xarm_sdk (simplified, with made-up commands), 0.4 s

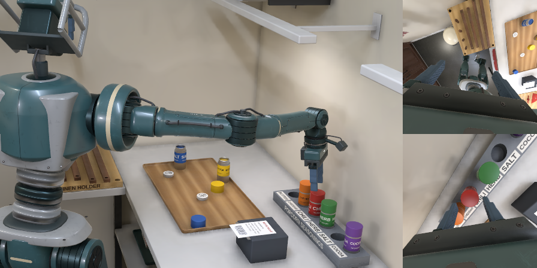R 347 -743 140, -3 -12 -99, -98 17 1, 58. L 393 140 517, 0 0 -100, 0 -100 0, 110. Base. Camera -1436 -773 933, 91 21 -35, 23 -97 4
right.set_servo_cartesian([347.5, -742.8, 140.2, 179.6, -7.2, -99.9])
right.set_gripper_position(449)
left.set_servo_cartesian([392.8, 139.7, 516.8, -180.0, -0.1, 0.0])
left.set_gripper_position(850)
base.move(0.0, 0.0, 0.0)

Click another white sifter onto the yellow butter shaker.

right.set_servo_cartesian([358.4, -663.0, 161.2, 179.5, -5.5, -95.8])
right.set_gripper_position(401)
left.set_servo_cartesian([392.6, 139.8, 516.9, -180.0, -0.1, 0.0])
base.move(0.2, 0.0, 0.0)
